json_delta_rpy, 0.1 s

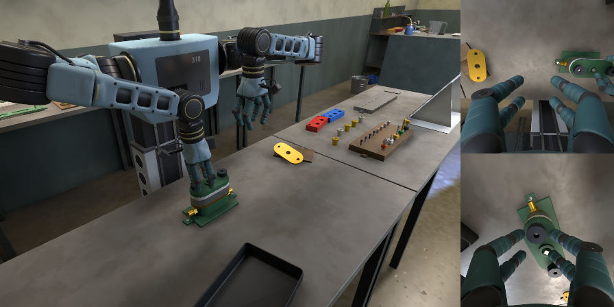R 329 -129 119, 4 10 -99, -92 39 0, 35, tips 19 -25 131, 19 25 130, -19 26 131, -19 -25 131. L 328 72 233, 0 0 -100, 0 -100 0, 38, tips 19 27 131, 19 -27 131, -19 -27 131, -19 27 131. Base. Camera 834 -503 554, -63 60 -49, 70 72 -2

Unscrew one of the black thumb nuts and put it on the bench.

{"right": {"position": {"x": 2.2, "y": -2.8, "z": 0.4}, "rotation": {"roll": 0.0, "pitch": -0.1, "yaw": -11.4}, "grip": 0.30, "thumb": {"thumb_x": 0.0, "thumb_y": 2.5, "thumb_z": 0.0}, "index": {"index_x": 0.0, "index_y": -2.6, "index_z": 0.0}, "middle": {"middle_x": 0.0, "middle_y": -2.3, "middle_z": 0.0}, "ring": {"ring_x": 0.0, "ring_y": 2.6, "ring_z": 0.0}}}
